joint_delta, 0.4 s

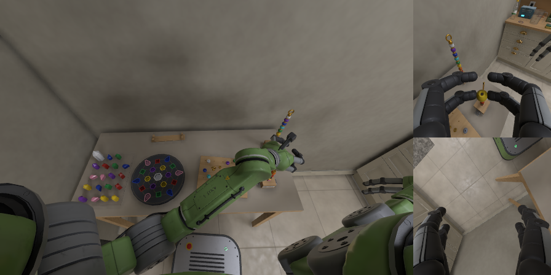R joints 63 5 79 25 127 139 5, 300 -634 219, 0 0 -100, 51 86 0, 126, tips 18 -74 147, 18 74 147, -18 74 147, -18 -74 147. L joints -55 -31 84 65 16 -70 113, 416 -265 318, 52 -67 -53, -79 -62 0, 15, tips 18 16 131, 18 -15 130, -18 -16 131, -18 16 130. Torso joints 775. Base. Camera 104 2 812, 58 4 -81, 6 -100 0

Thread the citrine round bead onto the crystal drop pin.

R500499502500500501499500 L499525489477504509492499t500500499i500500500m500504498r500496498 B500500500
